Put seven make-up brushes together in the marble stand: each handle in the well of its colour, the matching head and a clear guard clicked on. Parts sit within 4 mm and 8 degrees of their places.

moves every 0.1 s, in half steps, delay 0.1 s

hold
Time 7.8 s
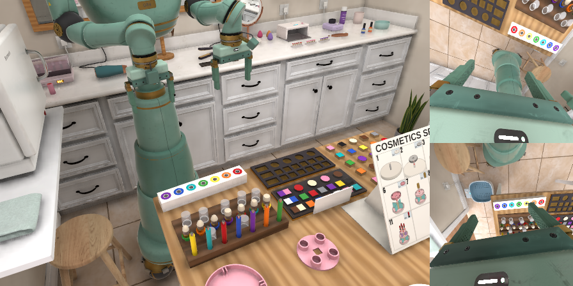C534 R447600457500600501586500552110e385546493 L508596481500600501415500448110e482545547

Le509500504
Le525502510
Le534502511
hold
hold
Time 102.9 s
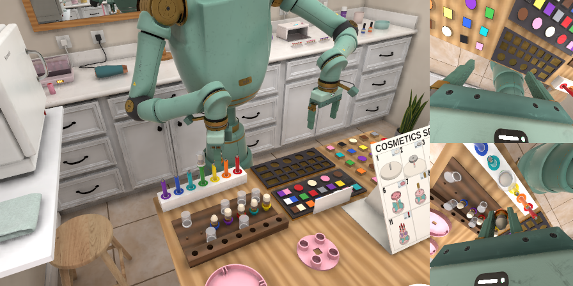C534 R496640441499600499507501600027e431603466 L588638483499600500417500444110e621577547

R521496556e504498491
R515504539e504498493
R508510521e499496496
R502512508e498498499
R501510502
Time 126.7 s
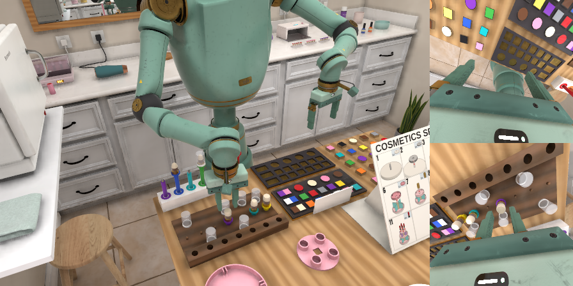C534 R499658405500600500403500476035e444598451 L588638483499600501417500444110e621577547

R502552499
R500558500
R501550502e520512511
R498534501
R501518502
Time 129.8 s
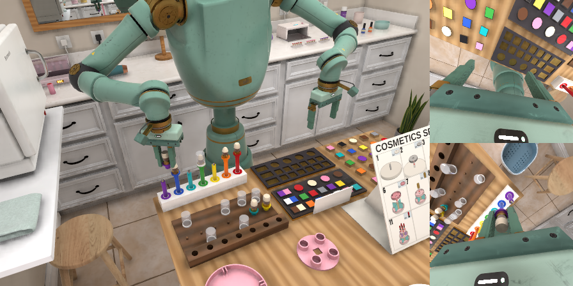C534 R453634428500600500402500522027e394577471 L588638483499600500417500444110e621577547

R475534513501506502500
R491532505
R498524501
R500514500
R500508500
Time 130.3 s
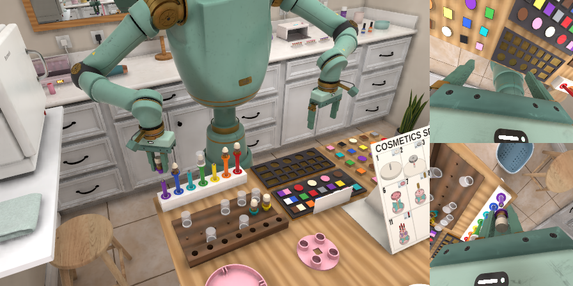C534 R450641430499600500403499524027e395580475 L588638483499600501417500444110e621577547

hold
R500502500
hold
hold
hold
R501508502
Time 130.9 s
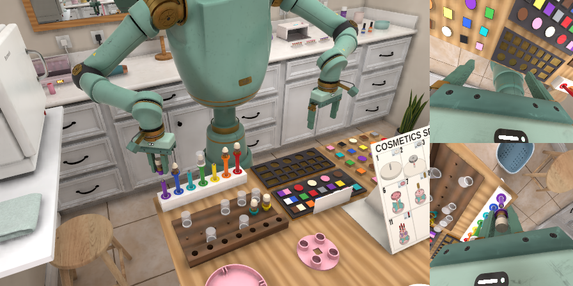C534 R450642429499600500403499524027e395580476 L588638483499600500417500444110e621577547

R501518502
R501522502e511520509
R501524502
R500522500
R500518500
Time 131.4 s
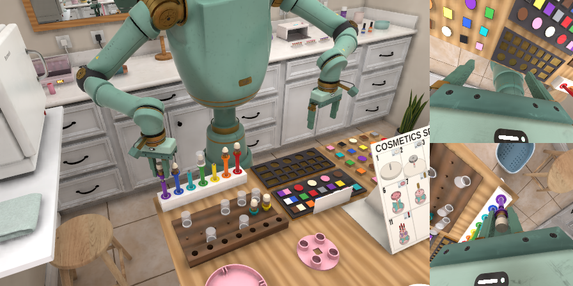C534 R450647430499600500403499524027e397584478 L588638483499600500417500444110e621577547

R500516500
R501520502
R499522502
R499522502
hold
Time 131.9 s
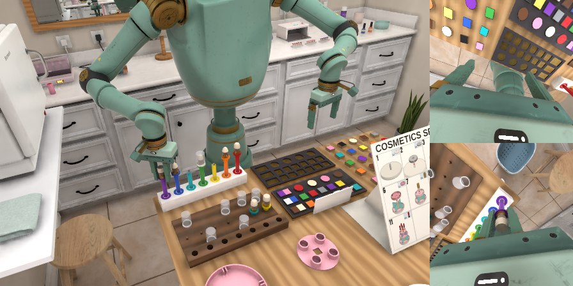C534 R450650429499600500403500524027e398585478 L588638483499600500417500444110e621577547

R497518503
hold
hold
R499508502
R499500502502500499510
R498500501502500499508
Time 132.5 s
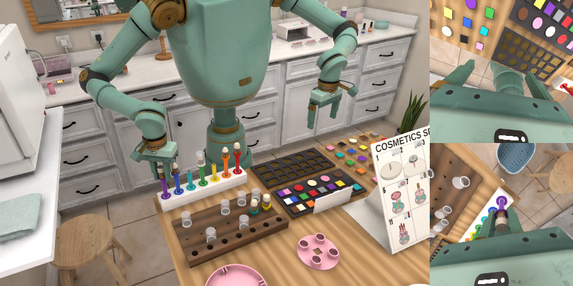C534 R450650430499600500403499524032e398585478 L588638483499600501417500444110e621577547

hold
hold
R501494502
R500482500
R498466501e493486496
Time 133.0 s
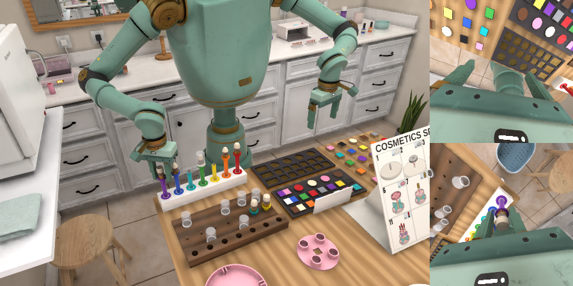C534 R450648430499600500403499524035e397584477 L588638483499600500417500444110e621577547

R500446500
R502430501
R510418497500502500500
R525418493500506500500
R557446487502516499500e516466423
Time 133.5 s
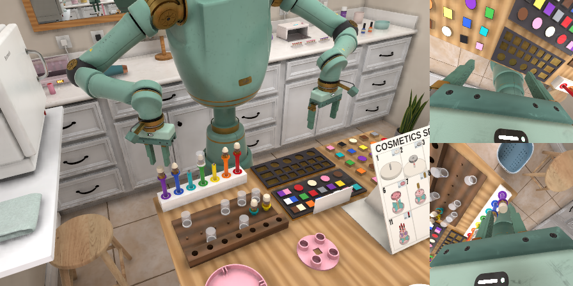C534 R452630429500600500403500526035e393573470 L587638483499600501417500444110e621577547

R584478481502528499500e545498415
R597498476500534500500e568532423
R599508475500534500500e583554440
R601516477499534498500e591562455
R599520477499534498500e596558464
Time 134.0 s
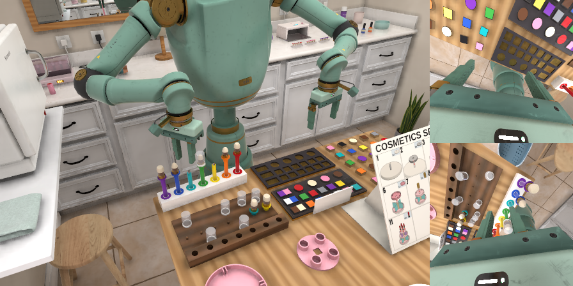C534 R476630423499600501415499552035e411581452 L588638483499600501417500444110e621577547

R598526478499534498500e596554472
R598530478499534498500e598548480
R596534478499534498500e598542486
R594538481498534499500e598538494
R590546482498534499500
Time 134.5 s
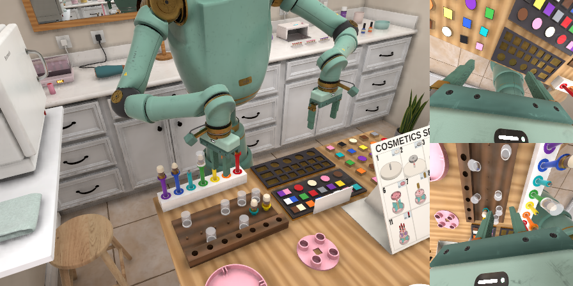C534 R501638418499600501435499576035e436592447 L588638483499600501417500444110e621577547

R587552483498534501500
R574556484498532501500
R560556486498528499500
R539552491498522499500
R522544496498514499500
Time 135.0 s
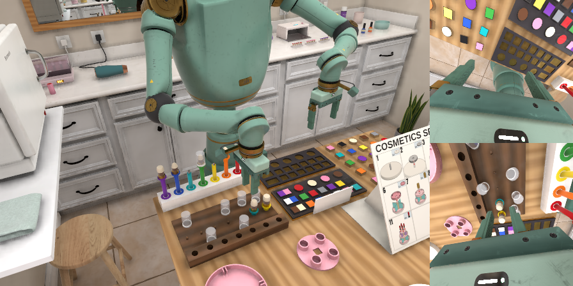C534 R518652414499600501457498590035e456597448 L588638483499600501417500444110e621577547

R510532499498508499500
R504522501
R500514500
R500510500
hold
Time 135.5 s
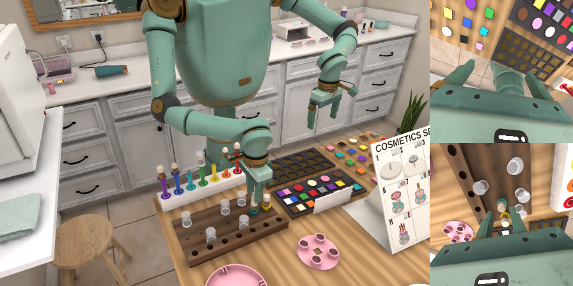C534 R519658413499600500461499592035e458598450 L588638483499600500417500444110e621577547

R501502502
hold
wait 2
R498516501
R498534501
R498552501
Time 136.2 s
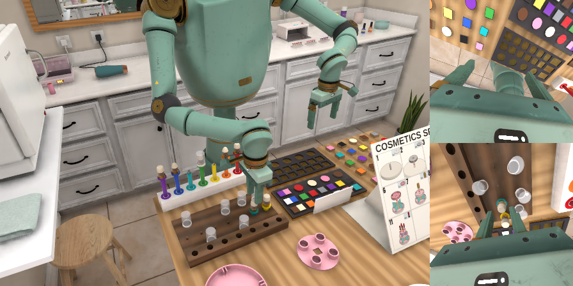C534 R519661413499600500461499592035e459599450 L588638483499600500417500444110e621577547

R500558500
R501550502
R500532500
R500518500
R498510501
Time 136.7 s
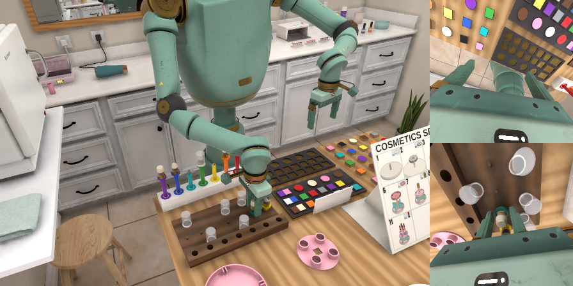C534 R519673413499600500461499592035e462600452 L588638483499600501417500444110e621577547

hold
hold
R500498500500500500465
hold
hold
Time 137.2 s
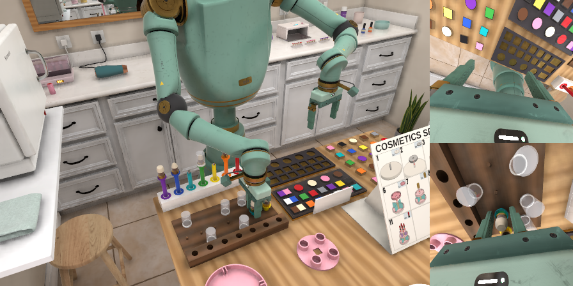C534 R519674413499600500461499592027e462600452 L588638483499600501417500444110e621577547

hold
hold
R498484501
R498466501
R499444502
R495428503
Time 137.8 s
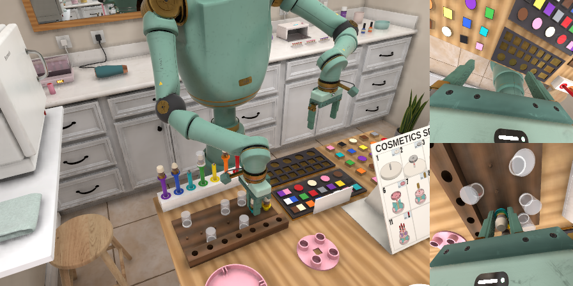C534 R519669414499600500461500592027e459600451 L588638483499600501417500444110e621577547

R478416510
R460410521
R442414530502498499500
R431424535
R422436540e415480500
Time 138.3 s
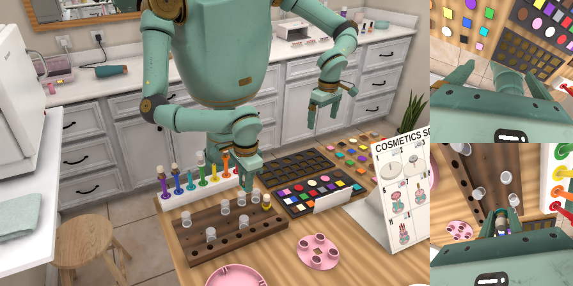C534 R510647418500600499460501591027e442597450 L588638483499600501417500444110e621577547

R416444543e410474504
R411452545e405464507
R407460548e399454511
R405470548e398450521
R405482548e401446531
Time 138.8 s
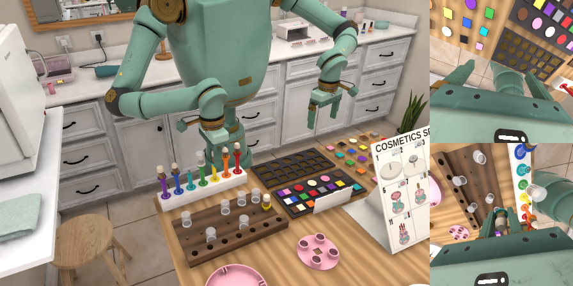C534 R487634430500600499459501591026e416587453 L588638483499600501417500444110e621577547

R415500544502498501500e413452540
R429518538e433466543
R456534522e465490539
R482540509e489510530
R495532503e503516520
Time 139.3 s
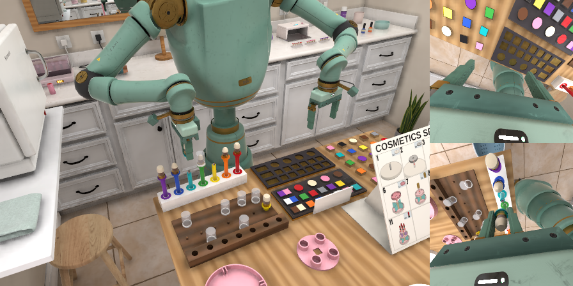C534 R470637438500600501459499591026e402582463 L587638483499600500417500444110e621577547

R499522502
R500514500
R500508500
R500504500
hold
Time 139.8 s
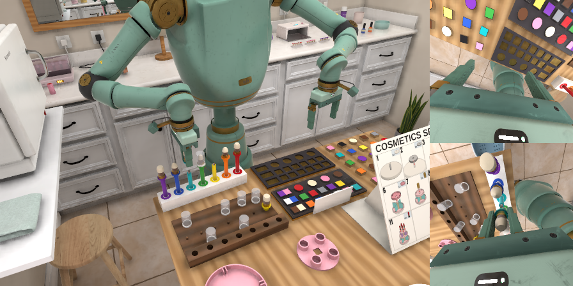C534 R470642439499600501459499591026e403584465 L588638483499600501417500444110e621577547

hold
hold
R500508500
R501518502
R501524502
R501524502
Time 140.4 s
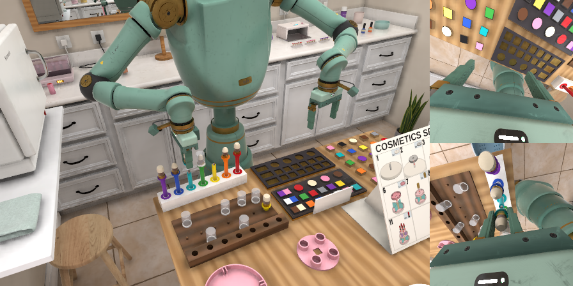C534 R470645439500600501459499591026e404585466 L588638483499600501417500444110e621577547

R498522501
R498520501
R501518502
R501520502
R498522501
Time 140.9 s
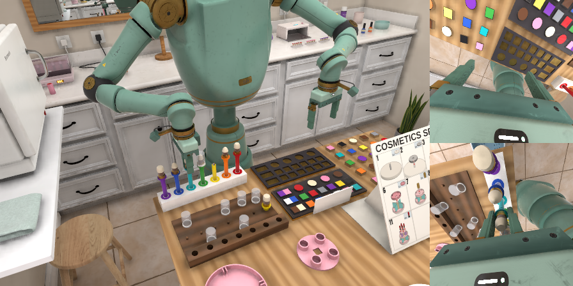C534 R470649439500600500459500591026e405587468 L588638483499600500417500444110e621577547

R498520501
R499518502
hold
hold
R497510503e502508508
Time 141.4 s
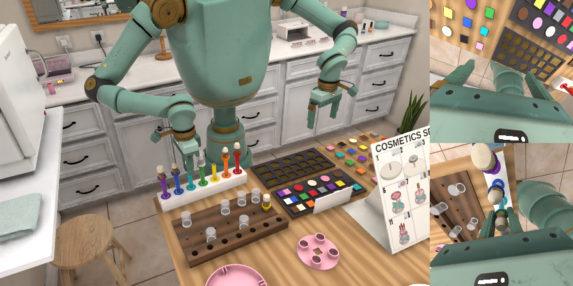C534 R470650439500600500459500591027e405588468 L588638483499600500417500444110e621577547

R497502503502500499510e499504504
R499500502500500500508e501502502
Re502500501
hold
R501496502
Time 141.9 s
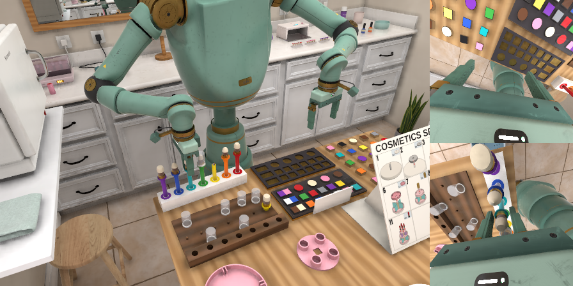C534 R470650439500600500459500591035e405588469 L588638483499600500417500444110e621577547

R500484500
R499466498
R500444500
R502428499
R513424494e503470456
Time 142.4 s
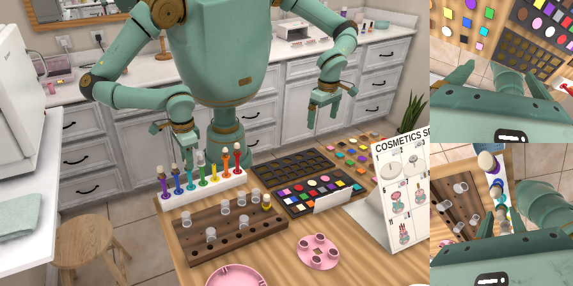C534 R470639439500600500459500591035e402582464 L588638483499600500417500444110e621577547

R532434489502504501500e522486451
R561464479502512499500e555518450
R583492469502518499500e583542455
R595512468500522500500e597552461
R595518468500522500500e599546469
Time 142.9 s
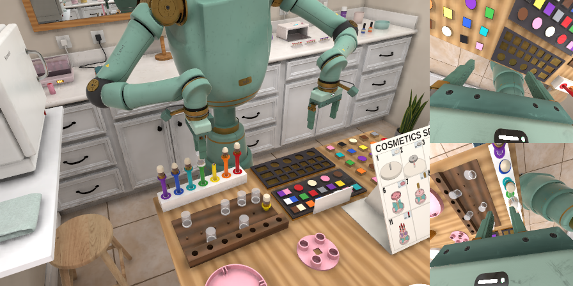C534 R486632433499600501470499595035e418587452 L588638483499600501417500444110e621577547

R593524469500522500500e598542480
R591528467499522498500e598536488
R591532469498522499500e596532495
R589534470498522499500e595528499
R587540470498522499500
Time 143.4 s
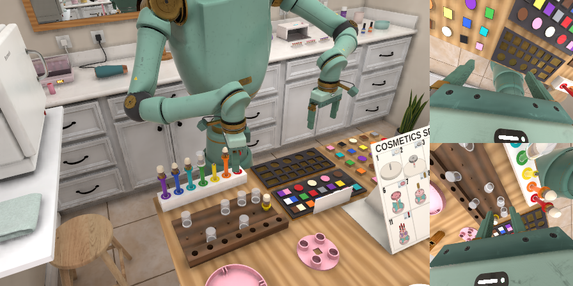C534 R510640424499600501489499599035e444596448 L588638483499600501417500444110e621577547

R583546471499522498500
R572550474498520499500
R559552480498518499500
R540548487498514499500
R523542492498510499500
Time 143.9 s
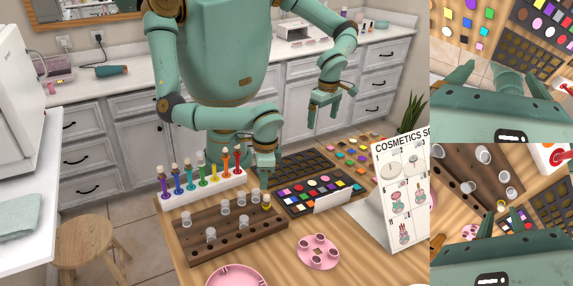C534 R528652418499600501506499600035e464598450 L588638483499600501417500444110e621577547

R509534495498506499500
R502524499
R498516501
R498510501499500498500
hold
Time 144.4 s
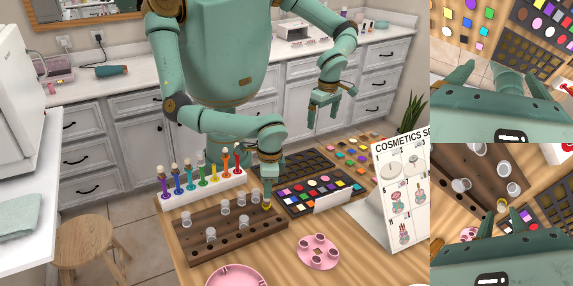C534 R529658418499600501509500600035e466599451 L588638483499600500417500444110e621577547

R498502501
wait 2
R500500500
hold
R500502500
R500516500
R498532501
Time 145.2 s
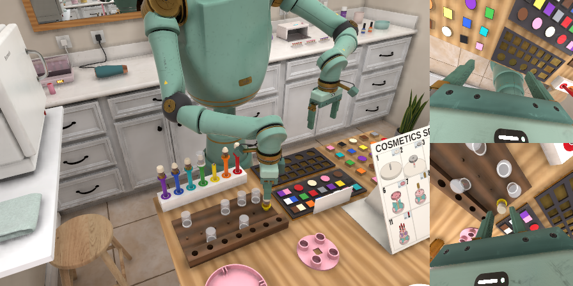C534 R529660418500600501509500600035e466599451 L588638483499600501417500444110e621577547

R499548502
R501556502
R500548500
R500534500
R500520500
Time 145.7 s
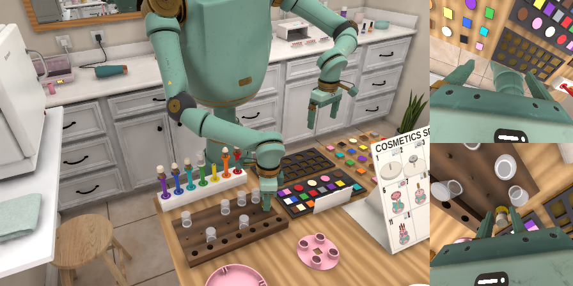C534 R529672418499600501509499600035e469599453 L588638483499600501417500444110e621577547

R500510500
hold
hold
R498498501500500500465
hold
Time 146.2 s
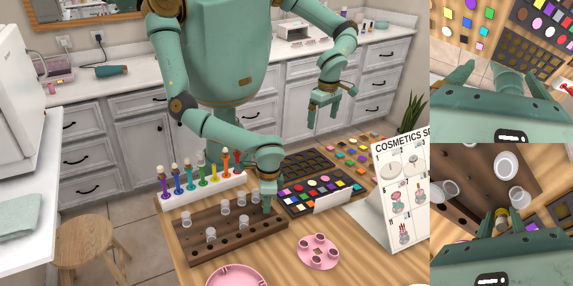C534 R529674418500600501509499600027e470600453 L588638483499600501417500444110e621577547

hold
R500500500
R500498500
R500484500
R501466502
R497446503
R493428506
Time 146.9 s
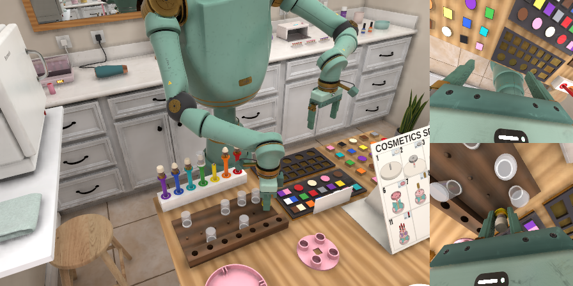C534 R529669418500600500509500600027e467600452 L588638483499600501417500444110e621577547

R481420513
R469420525
R455426533
R446434539
R440444545
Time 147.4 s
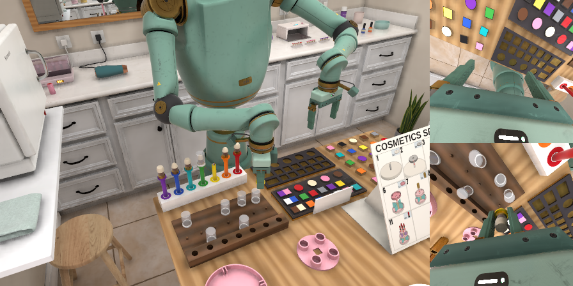C534 R522648423500600499509500600027e454600452 L588638483499600501417500444110e621577547

R436450548
R433456551502498501500
R430460554
R428468555e422478504
R426476555e423478513
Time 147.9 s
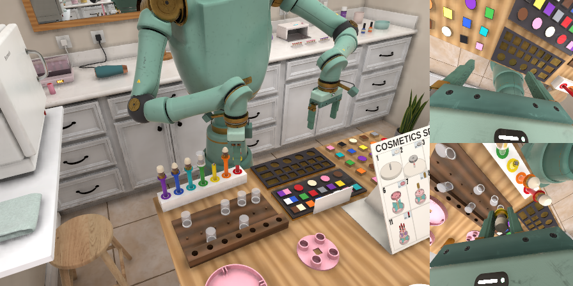C534 R505636436500600499508501600027e434596452 L588638483499600501417500444110e621577547

R430492554e425482520
R436506548e433486528
R457524532e456498535
R478534516e480510534
R493532506501498502500
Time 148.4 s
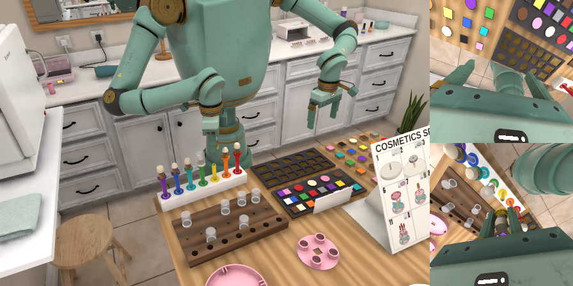C534 R490637447500600500508500600027e420594460 L587638483499600500417500444110e621577547

R499524502
R500514500500500500500
R500508500
R500504500
hold
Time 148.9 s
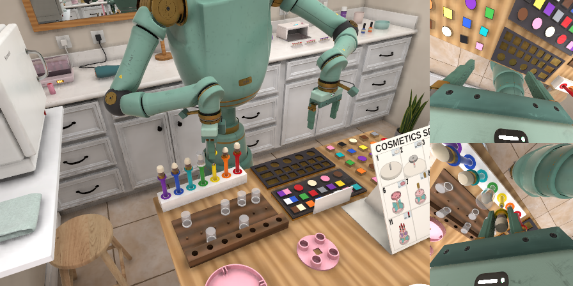C534 R489642447499600501507499600027e420596462 L588638483499600500417500444110e621577547

hold
hold
R501508502
R501518502
R499524502
R498524501
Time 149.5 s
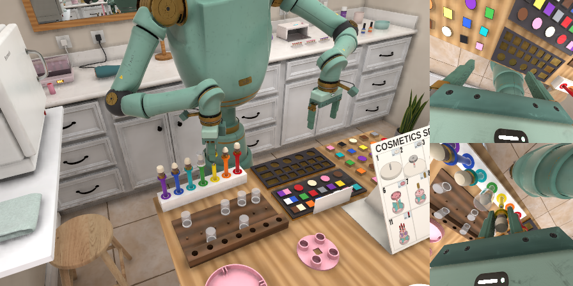C534 R490645448499600501507499600027e420597463 L588638483499600501417500444110e621577547

R501520502
R501518502
R500518500
R498520501
R498522501
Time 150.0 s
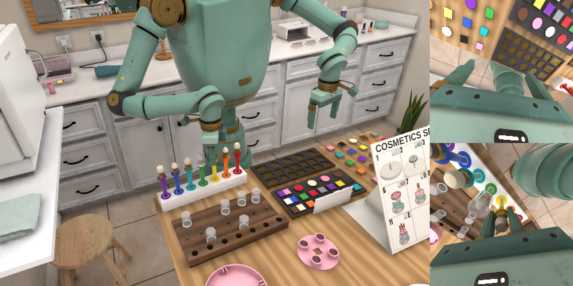C534 R490649448500600500507500600027e420598465 L588638483499600500417500444110e621577547

R498520501e502508514
hold
hold
hold
R498508501
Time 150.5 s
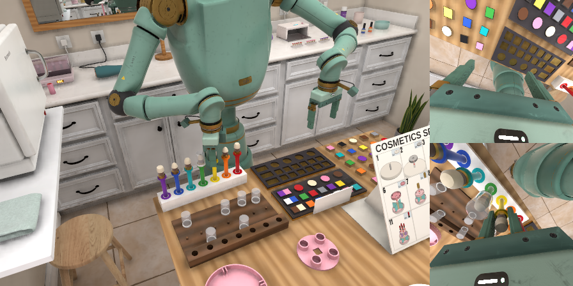C534 R490650448500600500507500600027e421599466 L588638483499600500417500444110e621577547

R498502501500500500510
R498500501500500500508
R499494502
R499482502
R500466500
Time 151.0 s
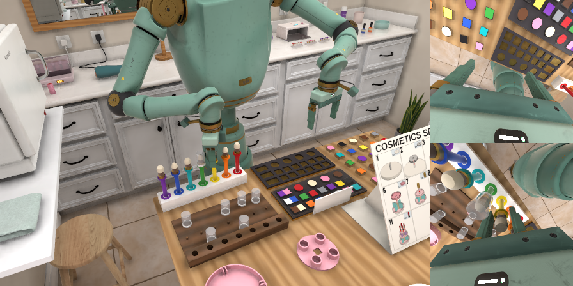C534 R489649448500600500507500600035e420598466 L588638483499600500417500444110e621577547

R500444500
R502430499
R514426492
R530436481502494501500
R553472467502484501500e561504459
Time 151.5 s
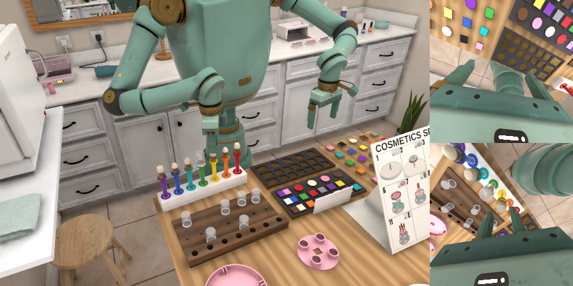C534 R492632446499600500506500600035e423592454 L587638483499600500417500444110e621577547

R573512455500476500500e581530486
R580536451500470500500e588540505
R578546452500470500500e589538513
R573556455499470498500
R568562459498470499500
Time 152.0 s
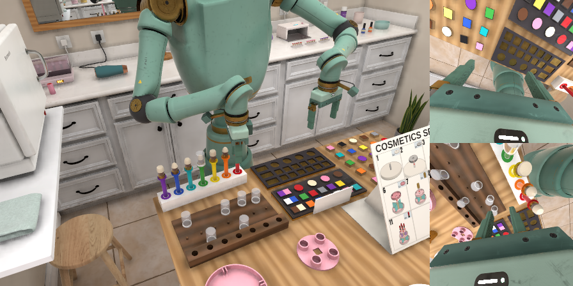C534 R512641434499600502481498598035e445601454 L588638483499600501417500444110e621577547

R555566466498472499500
R543566474498474499500
R526558483498480499500
R514546490498486499500
R505534497498492499500
